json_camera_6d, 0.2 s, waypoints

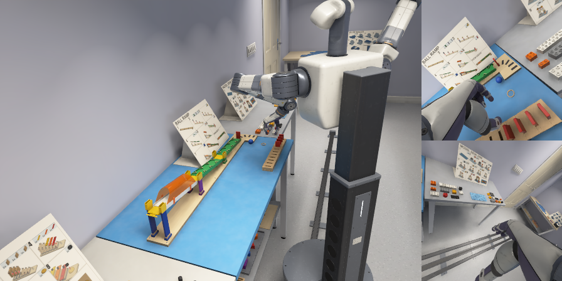R 853 -334 1752, 9 90 42, -33 -37 87, 96, tips 15 -12 123, 21 106 124, 4 106 125, -13 107 122, -28 104 102. L 357 -48 1789, 9 90 42, 91 9 -41, 23, tips 15 -20 124, 15 -74 126, 6 -44 74, -10 -40 66, -22 -39 59. Base. Camera 842, -9 -90 -42
{"right": {"position": [0.853, -0.334, 1.752], "rotation": [-0.940, 0.217, -0.261, -0.327, -0.370, 0.870], "gripper": 0.096, "thumb": [0.015, -0.012, 0.123], "index": [0.021, 0.106, 0.124], "middle": [0.004, 0.106, 0.125], "ring": [-0.013, 0.107, 0.122], "little": [-0.028, 0.104, 0.102]}, "left": {"position": [0.357, -0.048, 1.789], "rotation": [0.405, -0.420, 0.812, 0.909, 0.094, -0.405], "gripper": 0.023, "thumb": [0.015, -0.020, 0.124], "index": [0.015, -0.074, 0.126], "middle": [0.006, -0.044, 0.074], "ring": [-0.010, -0.040, 0.066], "little": [-0.022, -0.039, 0.059]}, "base": [0.000, 0.000, 0.000]}

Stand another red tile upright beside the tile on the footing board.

{"right": {"position": [0.853, -0.334, 1.752], "rotation": [-0.940, 0.217, -0.261, -0.327, -0.370, 0.870], "gripper": 0.096, "thumb": [0.015, -0.012, 0.123], "index": [0.021, 0.106, 0.124], "middle": [0.004, 0.106, 0.125], "ring": [-0.013, 0.107, 0.122], "little": [-0.028, 0.104, 0.102]}, "left": {"position": [0.388, -0.024, 1.778], "rotation": [0.396, -0.419, 0.817, 0.913, 0.088, -0.397], "gripper": 0.023, "thumb": [0.015, -0.020, 0.124], "index": [0.015, -0.074, 0.126], "middle": [0.006, -0.044, 0.074], "ring": [-0.010, -0.041, 0.065], "little": [-0.021, -0.039, 0.060]}, "base": [0.000, 0.000, 0.000]}
